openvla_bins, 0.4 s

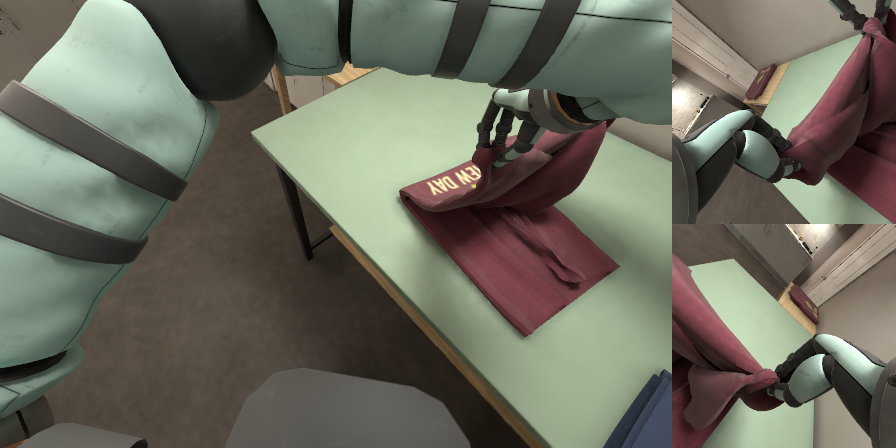R 391 -181 398, 4 53 85, -47 -74 48, 2, tips 13 22 104, 18 36 103, 4 37 105. L 203 -93 350, 4 52 85, 17 84 -52, 0, tips 13 -23 104, 17 -36 103, 4 -36 104. Base. Camera 478, -4 -53 -85

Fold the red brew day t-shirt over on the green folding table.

127 128 128 128 128 128 1 128 128 128 128 128 128 128 128 128 128 128 128 128 128 128 0 128 128 128 128 128 128 128 128 128 108 113 128
